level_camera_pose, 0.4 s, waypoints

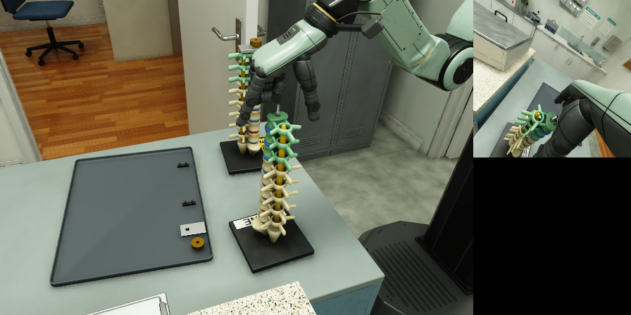R 76 355 597, 1 100 -5, -99 0 -14, 80, tips 19 -11 148, 19 124 149, 8 52 89, -13 49 79. Base. Camera 686, 0 60 80, 100 0 0
R519589399501600495401500486080t500500500i500500500m500500500r500500500 B500500500

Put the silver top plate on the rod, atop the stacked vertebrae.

R519584401501600495401500486073t500507501i500495501m500500501r500500501
